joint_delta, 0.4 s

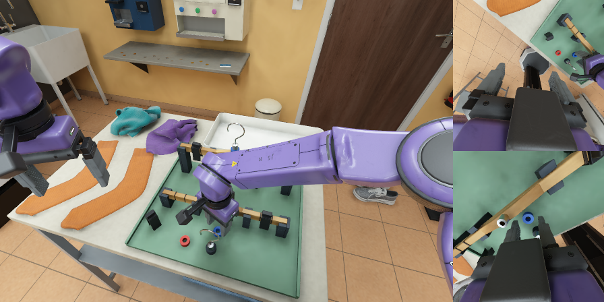R joints 120 -4 57 93 106 68 -90, 411 83 59, -1 0 -100, -52 -85 0, 40. L joints 169 82 48 126 60 148 -173, 327 326 296, 0 0 -100, 36 -93 0, 94. Torso joints 766. Base. Camera 132 15 606, 71 12 -69, 16 -99 0

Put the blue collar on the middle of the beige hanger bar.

R490496496499495489500500 L500501500501500500501500
